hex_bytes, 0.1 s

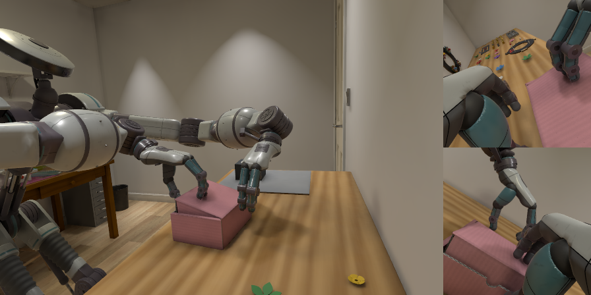R -105 247 744, 31 94 -15, 85 -35 -40, 59, tips 21 20 153, 30 98 154, 6 100 154. L 60 263 712, -18 98 -12, 32 18 93, 63, tips 21 -16 153, 29 -100 155, 6 -100 155. Base. Camera 351, -1 16 99, 100 6 0

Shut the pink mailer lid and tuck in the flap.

8067DC82983B80B80283480080080080080080080080080082887271B8227F27EE77A800800800800800800800800800800800800
